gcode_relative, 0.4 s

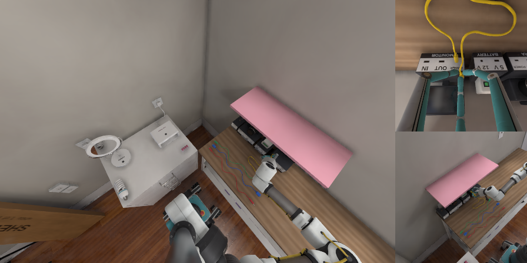R 701 -87 843, 72 -1 -69, 37 85 38, 12, tips 0 -14 201, 10 6 200, -10 4 200. Base. Camera 128 42 1759, 30 36 -88, 76 -65 0

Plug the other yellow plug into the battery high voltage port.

G91 G1 X0.0 Y0.0 Z0.0 A0.0 B0.0 C0.0 S8.8
M100 (index) -0.8 -2.1 -0.4
